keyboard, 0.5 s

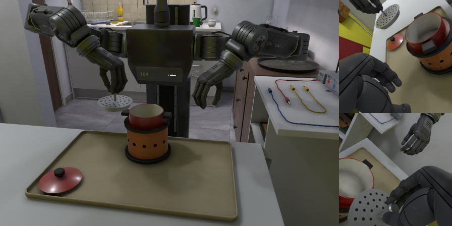R -152 246 709, 4 100 -1, 99 -4 -16, 10, tips 12 26 104, 18 48 105, 4 49 106, -10 42 102, -23 44 92. L 107 283 696, 0 100 0, 98 0 22, 27, tips 13 -19 104, 18 -60 105, 3 -59 105, -10 -60 102, -23 -61 92. Base. Camera 503, 0 41 91, 100 0 0

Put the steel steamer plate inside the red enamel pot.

R> d63 f26 w51 x10 thumb 1 0 1
